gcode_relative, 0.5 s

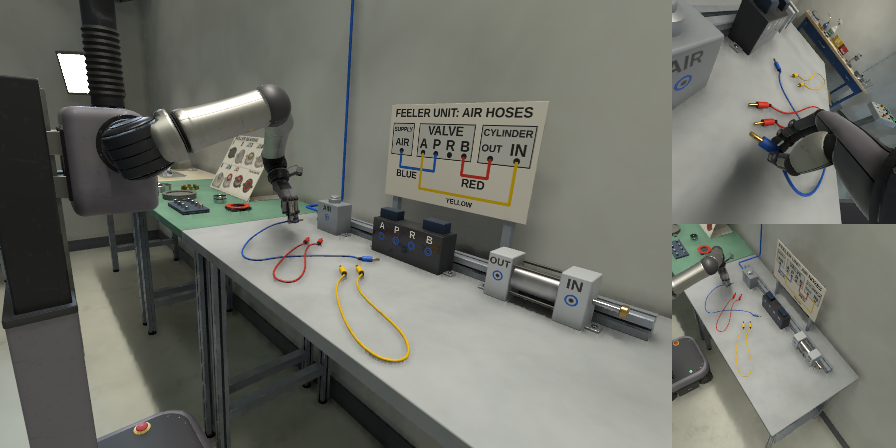R 475 -56 58, 7 -1 -100, -21 -98 0, 7, tips 12 29 104, 20 49 105, 4 49 105, -8 35 47. Base. Camera -87 -915 319, 63 73 -26, 77 -64 5

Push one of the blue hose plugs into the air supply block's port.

G91 G1 X4.9 Y-0.8 Z-0.9 A0.1 B-0.1 C0.4 S0.0
